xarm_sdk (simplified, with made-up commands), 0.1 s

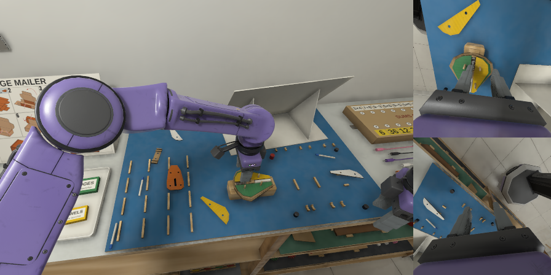R 360 -400 146, 0 0 -100, -91 42 0, 49. L 494 -85 101, 6 -2 -100, 98 17 5, 42. Base. Camera 131 5 622, 69 4 -72, 6 -100 0
right.set_servo_cartesian([359.6, -400.4, 145.7, 180.0, 0.0, -114.7])
right.set_gripper_position(444)
left.set_servo_cartesian([494.5, -84.6, 100.7, 177.0, 1.4, 99.7])
left.set_gripper_position(381)
base.move(0.0, 0.0, 0.0)

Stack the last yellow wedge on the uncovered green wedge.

right.set_servo_cartesian([359.2, -400.1, 146.0, 180.0, 0.0, -114.7])
left.set_servo_cartesian([459.3, -68.1, 116.2, 177.5, 0.6, 85.9])
